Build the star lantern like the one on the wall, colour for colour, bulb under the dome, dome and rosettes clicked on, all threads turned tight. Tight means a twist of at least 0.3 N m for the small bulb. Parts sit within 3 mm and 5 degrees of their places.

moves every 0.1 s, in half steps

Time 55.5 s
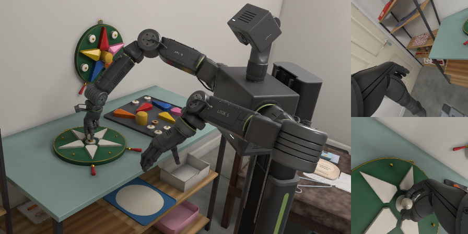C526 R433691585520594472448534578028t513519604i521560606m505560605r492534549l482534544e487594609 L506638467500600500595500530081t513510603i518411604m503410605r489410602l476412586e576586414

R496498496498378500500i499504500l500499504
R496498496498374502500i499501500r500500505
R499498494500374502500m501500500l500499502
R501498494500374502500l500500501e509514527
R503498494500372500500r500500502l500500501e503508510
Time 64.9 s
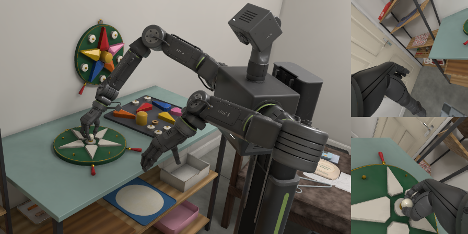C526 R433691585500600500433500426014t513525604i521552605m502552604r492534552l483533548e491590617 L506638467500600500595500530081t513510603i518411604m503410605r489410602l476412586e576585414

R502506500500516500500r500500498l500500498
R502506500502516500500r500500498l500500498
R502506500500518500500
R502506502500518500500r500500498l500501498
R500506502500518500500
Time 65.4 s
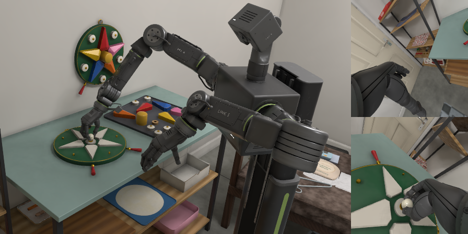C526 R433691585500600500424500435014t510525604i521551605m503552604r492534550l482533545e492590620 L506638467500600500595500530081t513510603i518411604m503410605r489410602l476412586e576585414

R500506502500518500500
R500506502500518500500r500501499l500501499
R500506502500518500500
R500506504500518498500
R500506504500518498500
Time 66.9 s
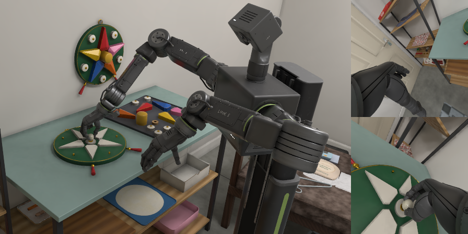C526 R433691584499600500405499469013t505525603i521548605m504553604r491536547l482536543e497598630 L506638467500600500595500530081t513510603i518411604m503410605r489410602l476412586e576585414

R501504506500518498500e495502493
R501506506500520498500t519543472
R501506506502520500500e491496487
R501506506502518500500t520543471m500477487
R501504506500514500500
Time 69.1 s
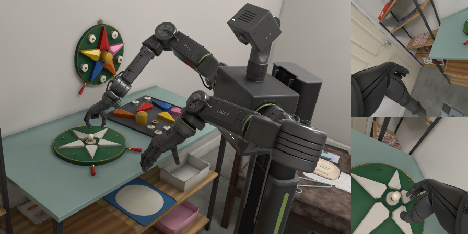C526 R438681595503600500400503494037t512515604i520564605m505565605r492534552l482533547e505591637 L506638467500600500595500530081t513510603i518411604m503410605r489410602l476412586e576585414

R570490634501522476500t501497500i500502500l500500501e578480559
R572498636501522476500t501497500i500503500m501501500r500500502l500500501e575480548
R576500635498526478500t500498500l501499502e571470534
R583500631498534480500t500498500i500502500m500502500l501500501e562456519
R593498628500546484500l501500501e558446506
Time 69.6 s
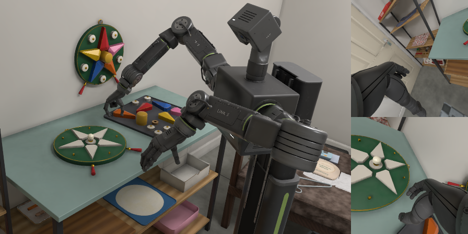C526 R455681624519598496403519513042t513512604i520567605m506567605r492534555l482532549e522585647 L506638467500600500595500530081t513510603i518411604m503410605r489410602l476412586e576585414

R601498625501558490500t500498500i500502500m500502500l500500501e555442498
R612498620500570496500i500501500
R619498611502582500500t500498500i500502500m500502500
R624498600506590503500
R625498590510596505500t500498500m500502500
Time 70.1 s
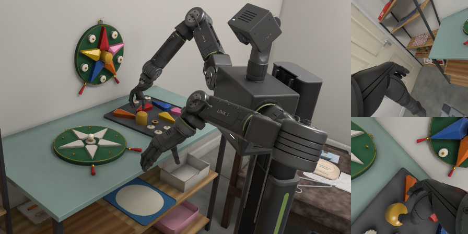C526 R478681649517597485424522561047t512510604i520569605m505569605r492534556l482532550e536574648 L506638467500600500595500530081t513510603i518411604m503410605r489410602l476412586e576585414

R624498579512598505500i500501500m500501500
R621498571514600505500i500501500m500501500
R618498565516600504500
R616498561518600502500t500499500i500501500m500501500
R616500561520600500500i500501500m500501500e512494499
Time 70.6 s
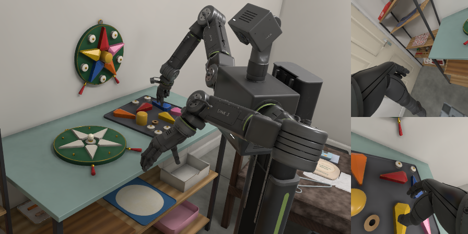C526 R504681665501599487486513598050t512508604i520570605m505571605r492534556l482532550e549572649 L506638467500600500595500530081t513510603i518411604m503410605r489410602l476412586e575585414

R615506558520598498500t500498500i500502500m500502500
R609516556517592496500t500499500m500501500
R595526552513580493500i500501500
R566536537509556495500
R536542522506530497500
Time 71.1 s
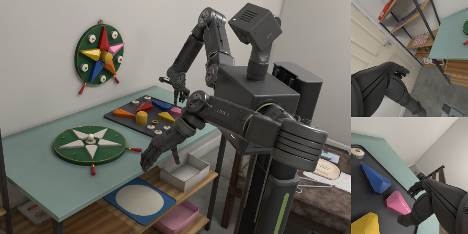C526 R525685677499600498549502587052t512507604i520572605m505572605r492534556l482532550e548574651 L506638467500600500595500530081t513510603i518411604m503410605r489410602l476412586e575585414

R515532510
hold
hold
hold
hold
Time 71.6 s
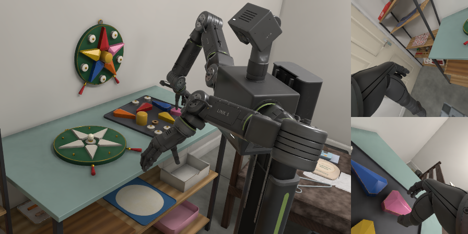C526 R527689679500600500553500585052t512507604i520572605m505572605r492534556l482532550e546578653 L506638467500600500595500530081t513510603i518411604m503410605r489410602l476412586e575585414

hold
hold
R504508500
R504518502
R506530503
R504536502t500503500i500497500m500497500
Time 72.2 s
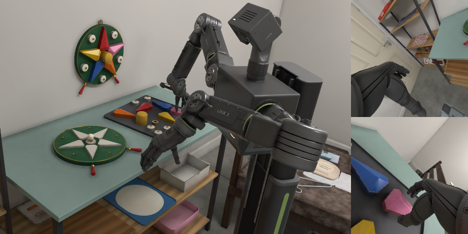C526 R527693679500600500553500585052t512507604i520572605m505572605r492534556l482532550e545580654 L506638467500600500595500530081t513510603i518411604m503410605r489410602l476412586e575585414

R504536502t500506500i500494500m500495500
R502528500m500495500
R502516500t500505500i500495500m500495500
R502506498t500504500i500495500m500495500
Rt500499500i500498500m500495500
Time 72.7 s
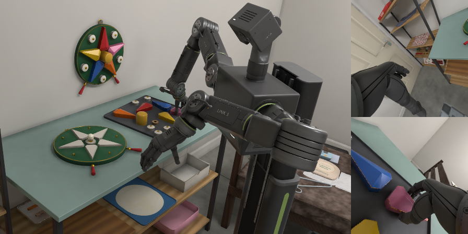C526 R527698679500600500553500585039t512513604i520566605m505564605r492534556l482532550e543585655 L506638467500600500595500530081t513510603i518411604m503410605r489410602l476412586e575585414

Ri500501500m500495500
Rm500495500
Rm500495500
R502500500500498500500t500503500i500499500m500499500
R502496500t501509500i500496500m500498499r500500498l500501499
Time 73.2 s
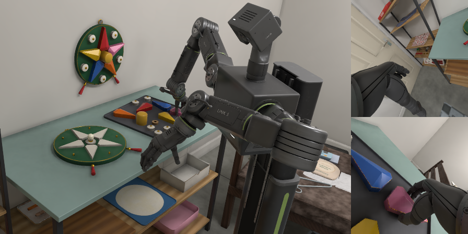C526 R527698679500600500552500585039t512511604i520566605m505560606r492534556l482533550e543585656 L506638467500600500595500530081t513510603i518411604m503410605r489410602l476412586e575585414

R502480500500500500500m500499499l501500498
R498458500i500496500m500497499r500500497
R482430498500496500500t500507499m500495499l501500498
R456414495500488500500t500508498i499495499m500494498r500500498l500500498
R414420491500474500500t500510498i499495499m500494498r500500498
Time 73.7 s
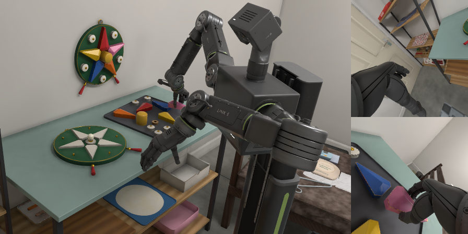C526 R522685679500600500549500587036t512513604i520564605m505560605r492534552l482533547e546578653 L506638467500600500595500530081t513510603i518411604m503410605r489410602l476412586e575585414

R379438483500460500500t500512498i499494499m500494498r500500498l500500498
R355462479500452500500t501513498m500493498r500500498
R346480474500448500500t501514498r500500498l501501498
R342492469500446502500r500500498
R343498461500444502500i500494499r500501498l500501498
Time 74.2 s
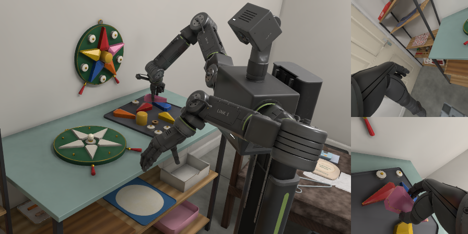C526 R490679674501600500513500599036t512513604i520564605m506560605r492533549l483534544e541581653 L506638467500600500595500530081t513510603i518411604m503410605r489410602l476412586e575585414

R348500452500440502500
R353500440500438502500
R364500421500434504500
R373500404500432504500r500501499l500501499
R392500384500430504500
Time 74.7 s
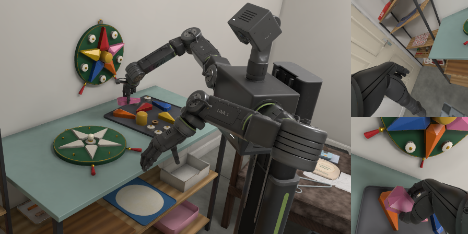C526 R458679657501600500465500594036t512513604i520564605m506560605r492535548l482535543e532598656 L506638467500600500595500530081t513510603i518411604m503410605r489410602l476412586e575585414

R411500368500430502500
R433500354500430502500
R448500346498432504500
R460500341498434504500
R466504342498436502500e461596468
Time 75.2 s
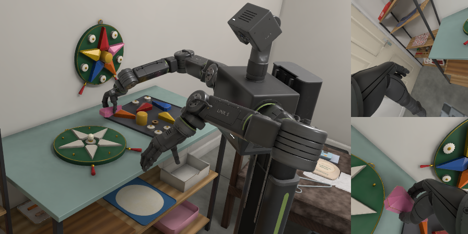C526 R445679625501600500423501564036t512513604i520564605m506560605r492535547l482535542e526622655 L506638467500600500595500530081t513510603i518411604m503410605r489410602l476412586e575585414

R469516352500440502500e456580461
R469528370500446502500e454568457
R477540411500464502500
R489546451498480502500
R498534480
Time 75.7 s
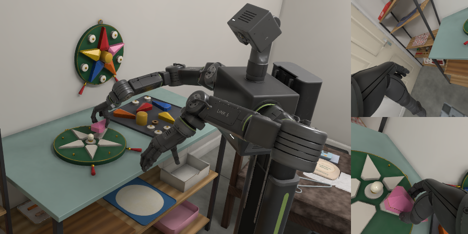C526 R440686604500600500407500538036t512513604i520564605m506560605r492535547l482535542e518637647 L506638467500600500595500530081t513510603i518411604m503410605r489410602l476412586e576585414

R503518494
hold
hold
hold
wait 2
R500506500498500500500
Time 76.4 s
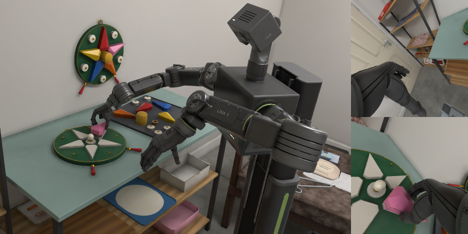C526 R440688603500600500407500537036t512513604i520564605m506560605r492535547l482535542e518638646 L506638467500600500595500530081t513510603i518411604m503410605r489410602l476412586e576585414

R498514500496502500500
R498524500
R500526500
R502526500
R502520498
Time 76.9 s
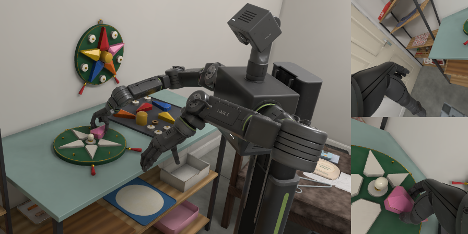C526 R439693603500600498408501538036t512513604i520564605m506560605r492535547l482535542e518640646 L506638467500600500595500530081t513510603i518411604m503410605r489410602l476412586e576585414

R502512500
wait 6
Rt501507499i500497500m500497499
Rt499500500i500499500m500499500
R502500500500498500500t500499500i500501500m500501500
R502498500t500499500i500502500m500502500
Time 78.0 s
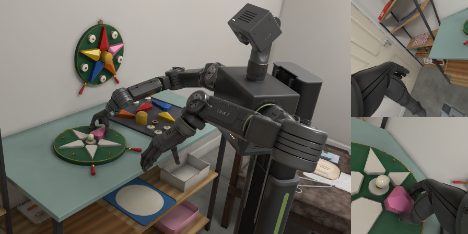C526 R439694603500600498407501538038t512512604i520564605m506560605r492535547l482535542e518641645 L506638467500600500595500530081t513510603i518411604m503410605r489410602l476412586e576585414

R502484500t500498500i500503500m500503500
R504464502500496500500t500497500i500503500m500503500
R508442521500482500500t500494500i500506500m500510500r500499503l500498502
R515432546498462498500t500496500l500498504
R526440577499438494500r500499506l500499503
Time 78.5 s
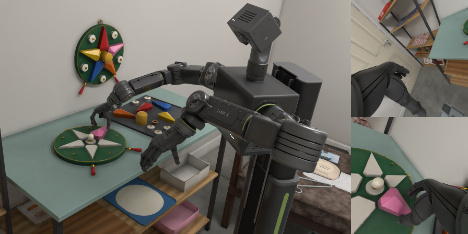C526 R440687607501600498404502528051t512507604i520571605m506570605r492534549l482533544e521633650 L506639467500600500595500530081t513510603i518411604m503410605r489410602l476412586e576585414

R536458596499420492500l501499505
R537474604501414492500
R533484604501416494500r500500502
R527490603500418496500r500500502
R527494603502418496500l500500501
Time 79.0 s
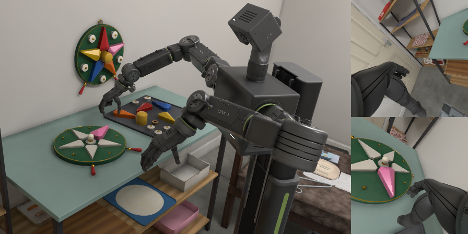C526 R448681629508600502406509466053t512506604i520572605m506572605r492534555l482532549e531606657 L506638467500600500595500530081t513510603i518411604m503410605r489410602l476412586e576585414

R529496604502416496500
R535500604504408496500
R537506604504406498500m499500500
R536518596504412498500
R532530580504428496500
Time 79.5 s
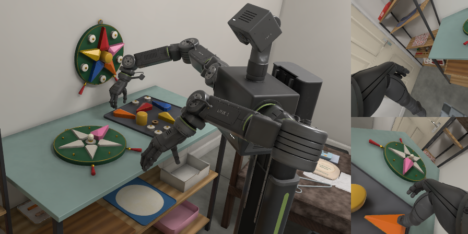C526 R454682653506599510448512416053t512506604i520572605m505572605r492534555l482532550e530612657 L506638467500600500595500530081t513510603i518411604m503410605r489410602l476412586e576585414

R523542549504454496500
R514542522
R508528505502492498500
hold
hold
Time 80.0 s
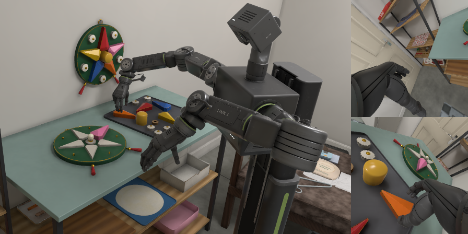C526 R457689660505599513466514407053t512506604i520572605m505572605r492534555l482532550e526620655 L506638467500600500595500530081t513510603i518411604m503410605r489410602l476412586e576585414

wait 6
R502496498
hold
hold
R502498498
hold
hold
R504508500
R506518501
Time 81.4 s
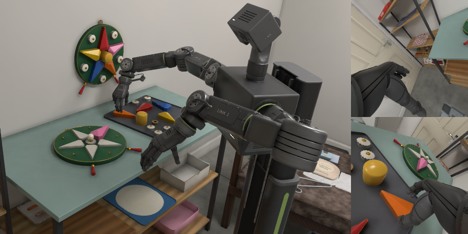C526 R457690659505599513466514407053t512506604i520572605m505572605r492534555l482532550e526620655 L506638467500600500595500530081t513510603i518411604m503410605r489410602l476412586e576585414

R506530503
R506534501t501504500i500497500m500497500
R504534500t501506500i500495500m500495500
R504528498i500495500
R502516498t500505500i500495500m500495500
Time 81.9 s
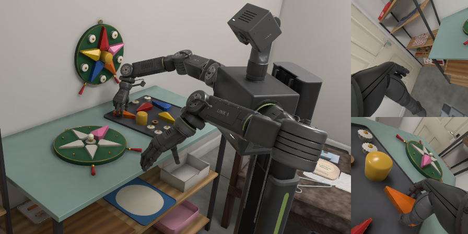C526 R457697660505599513467514407044t513511604i520568605m505568605r492534555l482532550e525624654 L506638467500600500595500530081t513510603i518411604m503410605r489410602l476412586e576585414

Rt500504500i500495500m500495500
R502498500500498500500t500504500i500495500m500495500
Rt500499500i500495500m500501500
Ri500495500
Ri500495500
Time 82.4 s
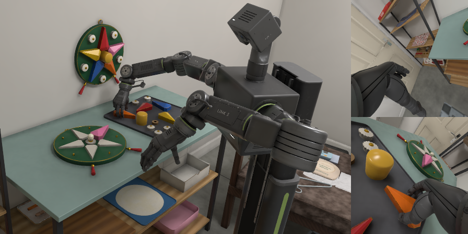C526 R457698660505599513467514406040t513511604i520561605m505566605r492534555l482532550e524625654 L506638467500600500595500530081t513510603i518411604m503410605r489410602l476412586e576585414

Rt500503500i499500500m500498500
R502496498t500509499i499499499m500496499r500500499l500501499
R502482498r500500497l500500498
R502464496i500497499m500497499
R503436488t501507499i500496499m500496499l501500498
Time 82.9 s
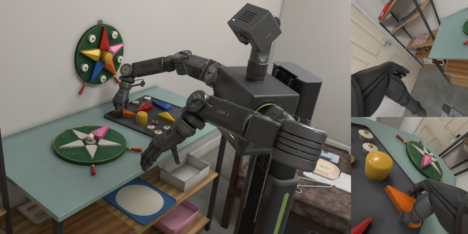C526 R457695660505599513467514406037t513513604i520561605m505565605r492534553l482533548e525623654 L506638467500600500595500530081t513510603i518411604m503410605r489410602l476412586e576585414

R501416472500498502500t501508499i500495499m500495499r500500498l501501498
R499416438500494502500r500500498
R495430399500490500500t500510499m500495499r500500498l500500498
R494454371500486500500t500512499i499494500m500494499r500500498l500500498
R491474358500486500500t500513498i499494499r500500498
